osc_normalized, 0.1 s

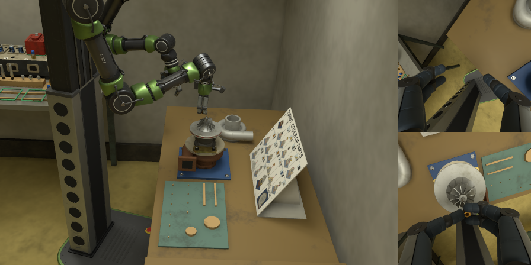R 423 87 257, 1 -12 -99, 9 -99 12, 0, tips 0 -8 129, 12 7 130, -12 7 130. L 219 269 256, -19 40 -90, 77 -51 -39, 69, tips 0 44 146, 12 -43 146, -12 -43 146. Base. Camera 813 -1506 1184, -21 82 -53, 96 27 4

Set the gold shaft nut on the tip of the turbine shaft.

[0.020, 0.005, -0.014, 0.000, 0.000, 0.000, 1.00, 0.000, 0.000, 0.000, 0.000, 0.000, 0.000, 0.000, 0.000, 0.000, 0.000, 0.000, 0.000, 0.000, 0.000, 0.000, -0.10, 0.000, 0.000, 0.000, 0.000, 0.000, 0.000, 0.000, 0.000, 0.000, 0.000, 0.000, 0.000]
